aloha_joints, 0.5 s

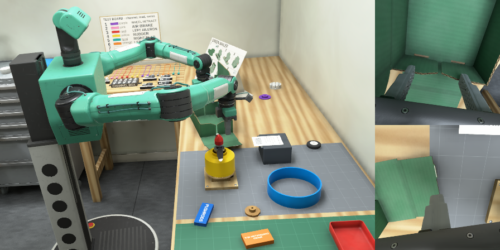R joints 101 32 -107 89 -81 79 -128, 645 -158 95, 1 0 -100, 6 -100 0, 0. L joints 92 43 -95 97 90 -86 -32, 615 220 81, 1 1 -100, -100 -7 -1, 71. Torso joints 608. Base. Camera 346 -1496 809, 9 89 -44, 99 -13 -7
[1.601, 0.743, -1.656, 1.688, 1.571, -1.504, -0.554, 0.64, 1.766, 0.554, -1.868, 1.552, -1.408, 1.380, -2.240, 0.00, 0.608, 0.000, 0.000, 0.000]

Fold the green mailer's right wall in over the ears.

[1.586, 0.742, -1.663, 1.687, 1.567, -1.491, -0.555, 0.66, 1.673, 0.574, -1.920, 1.535, -1.475, 1.290, -2.267, 0.00, 0.608, 0.000, 0.000, 0.000]
